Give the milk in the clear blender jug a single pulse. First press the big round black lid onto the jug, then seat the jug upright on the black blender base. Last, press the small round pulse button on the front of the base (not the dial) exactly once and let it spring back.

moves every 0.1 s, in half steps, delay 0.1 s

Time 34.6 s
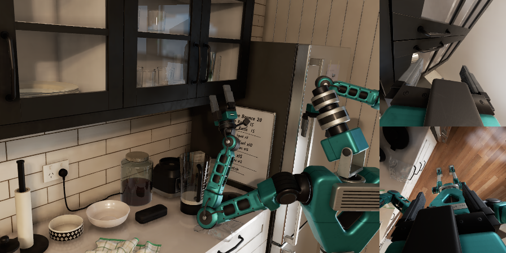C515 R635588586500600500600500508094e704552568 L533547591478417551543445429094e528662541

L535544570455502515500e462444436
L530554573454500514500e466442443
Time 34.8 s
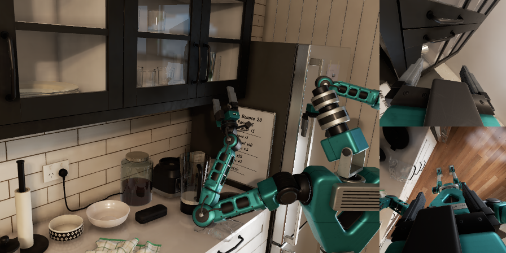C515 R635588586500600500600500508094e704552568 L538552598484426565546436438094e523656533

L524562570455498512500e474444455
L521570567455496512500
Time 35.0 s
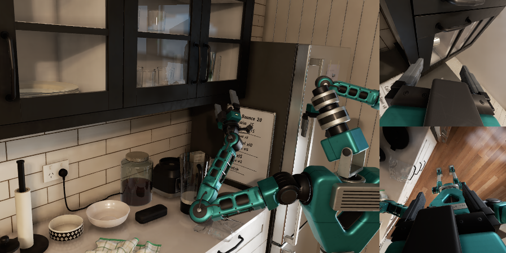C515 R635588586500600500600500508094e704552568 L541558606487438577550429451094e520650527

L520576563454496514500
L518580559454496514500
